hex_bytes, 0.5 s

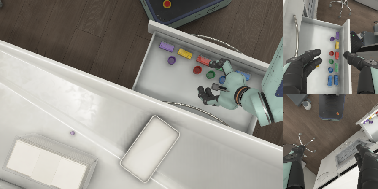R -224 719 597, 0 100 0, 41 0 -91, 152, tips 0 -92 177, 15 90 178, -15 90 178. L 236 1003 128, -33 87 37, 23 -30 92, 68, tips 0 51 177, 15 -39 178, -15 -39 178. Camera 1218, 1 100 8, 100 -1 0

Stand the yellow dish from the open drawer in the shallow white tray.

8007FF8008008008000008008008008008008008008008003A4688B32943A3BAF3B5A8007447E780085C7E780085C7E7
